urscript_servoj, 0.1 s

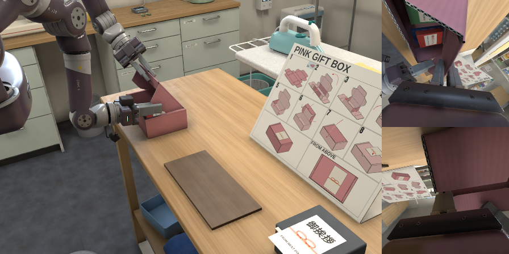R joints -38 61 49 82 41 -91 7, 482 -46 95, 99 -6 -14, 6 100 -1, 3. L joints 0 40 24 100 -77 -38 -21, 510 53 161, 36 -60 -72, 87 -7 49, 13. Torso joints 787. Base. Camera 122 -992 596, 39 78 -50, 87 -48 -7
servoj([-0.6620, 1.0645, 0.8585, 1.4250, 0.7155, -1.5839, 0.1271]) # right
rq_move(248) # right
servoj([-0.0080, 0.6896, 0.4195, 1.7439, -1.3362, -0.6557, -0.3708]) # left
rq_move(219) # left
set_torso([0.787])
set_base([0.000, 0.000, 0.0000])

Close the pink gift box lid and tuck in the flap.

servoj([-0.6612, 1.0619, 0.8577, 1.4268, 0.7167, -1.5809, 0.1265]) # right
rq_move(245) # right
servoj([-0.0073, 0.6924, 0.4184, 1.7427, -1.3396, -0.6569, -0.3661]) # left
rq_move(225) # left
set_base([0.000, 0.000, -0.0001])
